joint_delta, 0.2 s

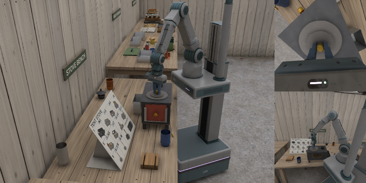R joints -21 24 9 117 -6 39 2, 444 207 895, 0 0 -100, 52 -86 0, 21. Torso joints 486. Base. Camera 1087 1587 1625, -31 -85 -43, -94 35 -2

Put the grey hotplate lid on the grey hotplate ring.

R500501500499500500500516 B500500500
